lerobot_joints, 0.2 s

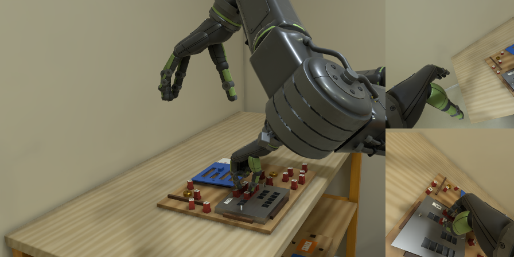R joints 83 21 -95 116 43 -96 103, 449 -24 65, 3 -1 -100, 99 -16 3, 8, tips 15 30 125, 15 63 125, 7 43 73, -10 41 65, -22 40 58. L joints 116 58 -73 109 -93 100 -130, 443 254 369, 0 0 -100, -100 0 0, 96, tips 15 12 123, 21 -106 124, 4 -106 125, -13 -107 122, -28 -104 102. Torso joints 421. Base. Camera 147 936 515, 40 -87 -27, -91 -41 -5
{"right_j1.pos": 83.0, "right_j2.pos": 21.1, "right_j3.pos": -94.9, "right_j4.pos": 115.5, "right_j5.pos": 43.0, "right_j6.pos": -95.8, "right_j7.pos": 103.4, "right_grip.pos": 9, "right_thumb_x.pos": 14.9, "right_thumb_y.pos": 29.9, "right_thumb_z.pos": 124.6, "right_index_x.pos": 15.3, "right_index_y.pos": 63.3, "right_index_z.pos": 124.9, "right_middle_x.pos": 6.6, "right_middle_y.pos": 43.2, "right_middle_z.pos": 73.3, "right_ring_x.pos": -10.0, "right_ring_y.pos": 41.1, "right_ring_z.pos": 64.5, "right_little_x.pos": -21.7, "right_little_y.pos": 39.7, "right_little_z.pos": 58.4, "left_j1.pos": 116.3, "left_j2.pos": 57.5, "left_j3.pos": -72.7, "left_j4.pos": 108.8, "left_j5.pos": -92.8, "left_j6.pos": 99.7, "left_j7.pos": -129.8, "left_grip.pos": 100, "left_thumb_x.pos": 15.0, "left_thumb_y.pos": 12.0, "left_thumb_z.pos": 123.1, "left_index_x.pos": 21.1, "left_index_y.pos": -105.6, "left_index_z.pos": 124.2, "left_middle_x.pos": 4.0, "left_middle_y.pos": -106.2, "left_middle_z.pos": 125.3, "left_ring_x.pos": -12.6, "left_ring_y.pos": -106.9, "left_ring_z.pos": 121.5, "left_little_x.pos": -28.2, "left_little_y.pos": -104.4, "left_little_z.pos": 102.2, "t1.pos": 420.6, "forward.pos": 0.0, "left.pos": 0.0, "turn_left.pos": 0.0}

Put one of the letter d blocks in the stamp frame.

{"right_j1.pos": 84.9, "right_j2.pos": 25.6, "right_j3.pos": -93.8, "right_j4.pos": 112.0, "right_j5.pos": 44.9, "right_j6.pos": -84.9, "right_j7.pos": 89.4, "right_grip.pos": 12, "right_thumb_x.pos": 15.1, "right_thumb_y.pos": 27.9, "right_thumb_z.pos": 124.6, "right_index_x.pos": 15.3, "right_index_y.pos": 65.2, "right_index_z.pos": 125.0, "right_middle_x.pos": 6.6, "right_middle_y.pos": 43.1, "right_middle_z.pos": 74.1, "right_ring_x.pos": -10.0, "right_ring_y.pos": 40.3, "right_ring_z.pos": 65.0, "right_little_x.pos": -21.6, "right_little_y.pos": 39.7, "right_little_z.pos": 58.3, "left_j1.pos": 116.3, "left_j2.pos": 57.4, "left_j3.pos": -72.7, "left_j4.pos": 108.8, "left_j5.pos": -92.9, "left_j6.pos": 99.7, "left_j7.pos": -129.8, "left_grip.pos": 100, "left_thumb_x.pos": 15.0, "left_thumb_y.pos": 12.0, "left_thumb_z.pos": 123.1, "left_index_x.pos": 21.1, "left_index_y.pos": -105.6, "left_index_z.pos": 124.2, "left_middle_x.pos": 4.0, "left_middle_y.pos": -106.2, "left_middle_z.pos": 125.3, "left_ring_x.pos": -12.6, "left_ring_y.pos": -106.9, "left_ring_z.pos": 121.5, "left_little_x.pos": -28.2, "left_little_y.pos": -104.4, "left_little_z.pos": 102.2, "t1.pos": 420.6, "forward.pos": 0.0, "left.pos": 0.0, "turn_left.pos": 0.0}
